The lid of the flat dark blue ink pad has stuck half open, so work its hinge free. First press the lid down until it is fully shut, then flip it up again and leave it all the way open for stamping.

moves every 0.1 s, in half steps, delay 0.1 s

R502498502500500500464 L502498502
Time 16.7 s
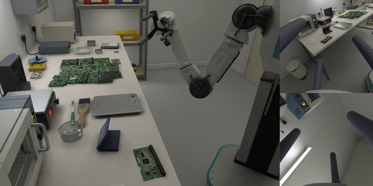C528 R509552493456507410589520459116e580619500 L607563345413507548548497587116e735504353

R498500494499502490500
R495504482498506476500
R490510465495510460500
R487516453492514443500
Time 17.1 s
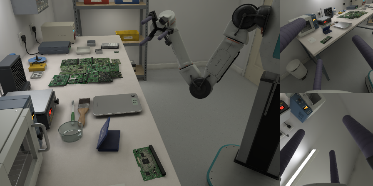C528 R508553490455512412589508456084e580619499 L607563345413507548548497587116e735504353

R484518445490520433500
R484520445491524431500
R486520447490526433500
R483520449488528435500
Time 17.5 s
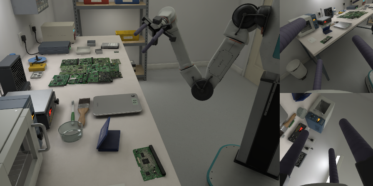C528 R504557477452529417573462444080e580618494 L607563345413507548548497587116e735504353

R484522447488532437500e497490462
R484524447488534439500e499488460
R485524449488538441500e499490462
R485524451488540443500e499488462
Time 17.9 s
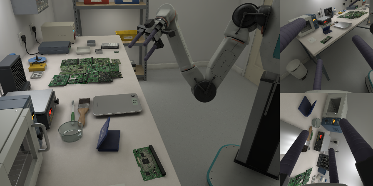C528 R499563465450545426531430436080e579615487 L607563345413507548548497588116e735504353

R485526451488544443500e501486460
R485526451488546445500e501484456
R485528451489548449500e505482450
R485528451489550451500
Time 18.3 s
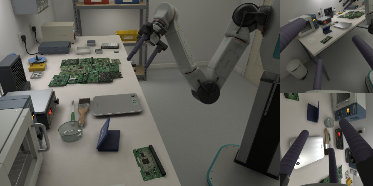C528 R496569454450560438477422442080e578613478 L607563345413507548548497587116e735504354

R485530453487552453500
R485530455487554455500
R487530455489556457500e530460410
R489530457491556461500e543446395
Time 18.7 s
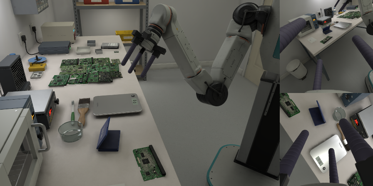C528 R492576443452573452431434469080e581608465 L607563345413507548548497588116e735504353

R489530459492556465500e554432387
R489530461492558467500e555424395
R489530461492560471500e545434421
R488530463494558476500e529460456
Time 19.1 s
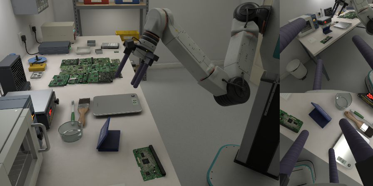C528 R489583433455583467411455508080e591593442 L608563345413507548548497587116e735504354

R490532467495554478500e516474475
R490530469495554480500e505484486
R490530469495554484500e496494496
R490532469495556486500e490498501
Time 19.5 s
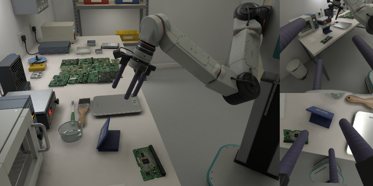C528 R487590425459589482416472547080e595586435 L608563345413507548548497588116e735504354

R490534469495558486500e486496503
R490532471495558488500e482494503
R492526475497550490500e482494503
R495520482498538494500e482496505
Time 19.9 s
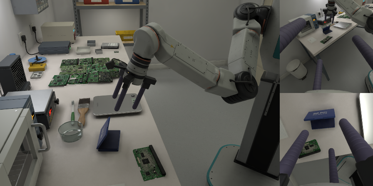C528 R484598417464593496442481579080e593585435 L608563345413507548548497588116e735504354

R499510490498522498500
hold
hold
R500498502
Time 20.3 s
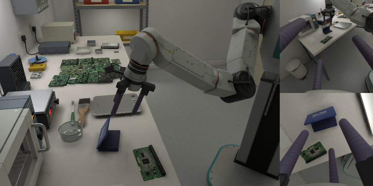C528 R484600415465594500453482587080e591585435 L608563345413507548548497587116e735504354

hold
R486506499
R460520495e470486502
R440528492e462466493
R435528490498498500500e458456491
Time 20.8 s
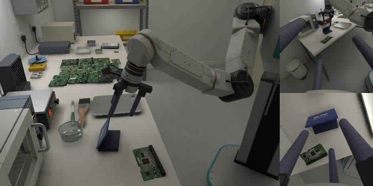C528 R480602414466594500453482586080e588583435 L608563345413507548548497588116e735504354

R437524490498498500500e454460499
R443518490e454464505
R457514491e464472506
R474520494e480484503
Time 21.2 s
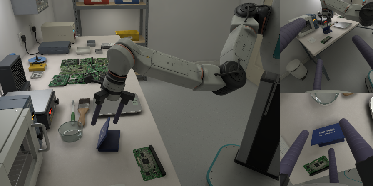C528 R467608412467594500452483586080e579575435 L607563345413507548548497588116e735504354

R500530500e509496493
R536538502e541512483
R552542501e555528486
R546546501e544534497
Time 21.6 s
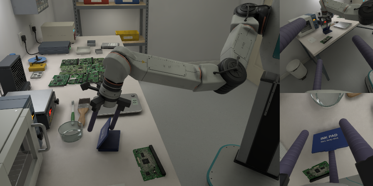C528 R465615411466594499452484586080e581574433 L607563345413507548548497587116e735504354

R530544504
R516534505
R508524503
R504516502
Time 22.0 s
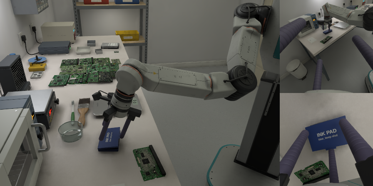C528 R473624411466594499452483586080e589580433 L608563345413507548548497587116e735504354

R502514502
R500516502
R500518502
hold
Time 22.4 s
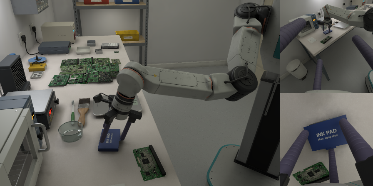C528 R473626411466594499452483586080e590580433 L608563345413507548548497587116e735504354

hold
R502502502499500488500
R504488500497500478536
R510488497496500476500
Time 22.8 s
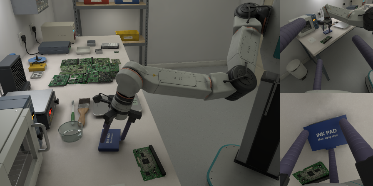C528 R473626411469595500451485586080e588579433 L608563345413507548548497587116e735504353

R520492493494500474500
R522502495496498474500
R512504499496498476500
R504504500497500484500
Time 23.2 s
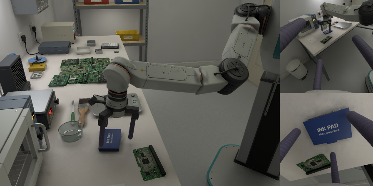C528 R476626410489599496449497586116e579572433 L608563345413507548548497588116e735504354

hold
R502498502
hold
hold
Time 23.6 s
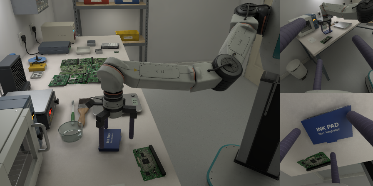C528 R477627409496600495449502586116e576570434 L607563345413507548548497587116e735504354

hold
hold
R502496504
hold
hold
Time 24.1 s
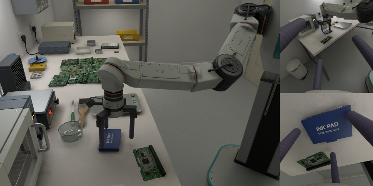C528 R477626409496600495449502586116e576570434 L607563345413507548548497587116e735504354

hold
R502512502
R504522502e495516510
R504522502
R502516504
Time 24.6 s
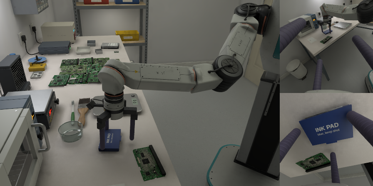C528 R477629409496600495449502586116e576572435 L608563345413507548548497587116e735504354

R502508502
hold
R500500500500500500476
hold
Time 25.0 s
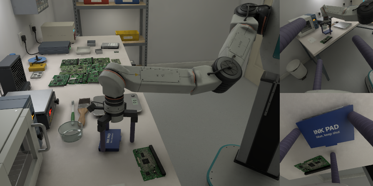C528 R477631410496600496449502586116e576573435 L608563345413507548548497587116e735504354

hold
R502500502
R508502507
R515502513
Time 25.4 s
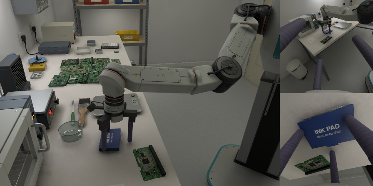C528 R477631409495600496449501586100e576572435 L608563345413507548548497587116e735504354

R519504515496500498500
R513506513488500497500
R509508511480500497490
R505508512476500496500
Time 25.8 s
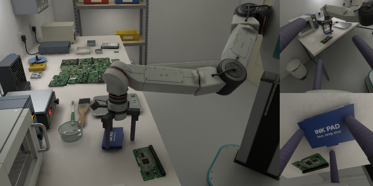C528 R480631412494600492449504586100e580574434 L608563345413507548548497587116e735504354

R503508512478500497500
R503510510480500495500
R503512508482500493500
R503514508487500491500
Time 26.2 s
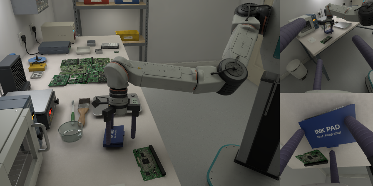C528 R481629412497598478449517584099e580574434 L608563345413507548548497587116e735504354

R504516506491498489500
R502514504493498489500
R502512500491498487500
R500508496491496487500e469498520
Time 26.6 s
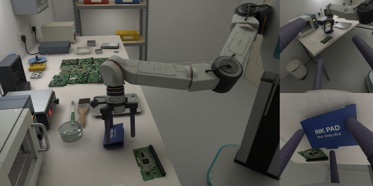C528 R481629413503596473449525582099e576572435 L608563345413507548548497587116e735504354

R501502492489496487500
R503498488485496487500
R505498488487496489513
hold
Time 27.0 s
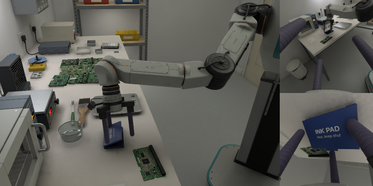C528 R480628412512593466450535579099e570570438 L608563345413507548548497587116e735504354

hold
R504502500
hold
R504502504498500498500
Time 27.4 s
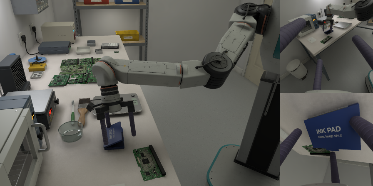C528 R480628410515592463450539577111e569569439 L608563345413507548548497588116e735504354

hold
hold
hold
R508496501505502514500
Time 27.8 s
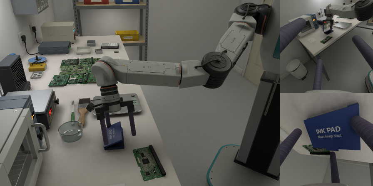C528 R480628410516591463450540577111e569569439 L607563345413507548548497587116e735504354

R512490499508502527484
R516484495510502533500
R516480497510502531500
R512488499507502518500e546498477
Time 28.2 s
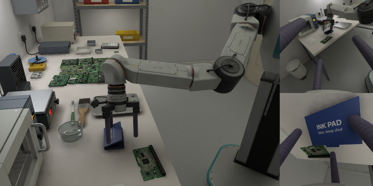C528 R482626409500595467446528579103e580572433 L607563345413507549548497587116e735504354

R502496502e515468479
R498498502e499452480
Re497454484
Re497454486
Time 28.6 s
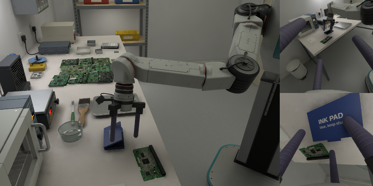C528 R484625409492595470445521581095e587567427 L608563345413507548548497587116e735504354

Re497454488
Re495454490
Re493452491
Re490452493
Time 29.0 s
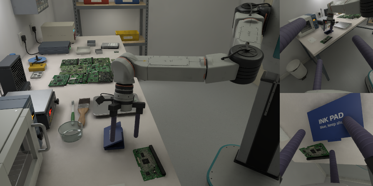C528 R484625409492595470444521580095e586556424 L608563345413507548548497587116e735504354

Re490452495
Re490452497
Re486456501
Re488456503
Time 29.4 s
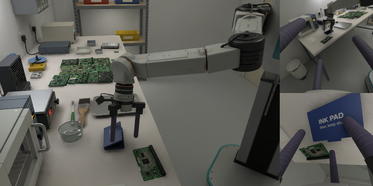C528 R484625409492595470444521580095e585545423 L607563345413507548548497587116e736504354

Re484454505
Re486456505
Re485458507
Re477450512
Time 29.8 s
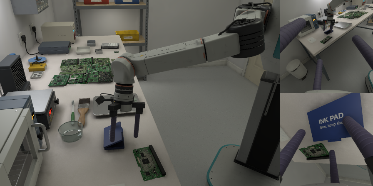C528 R484625409492595470444521580095e582535423 L608563345413507548548497587116e735504354

Re475436516
Re477450516
Re479462517
Re479462519
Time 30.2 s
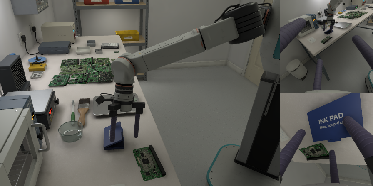C528 R484625409492595470444521581095e578524426 L608563345413507548548497587116e735504354

Re477464520
Re474466522
Re476470522
Re474472524
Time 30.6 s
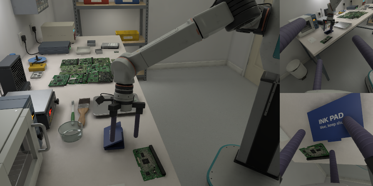C528 R484625409492595470444521581095e574514430 L608563345413507548548497587116e735504354

R502498502e474472526
Re474474528
Re474478528
Re474480528
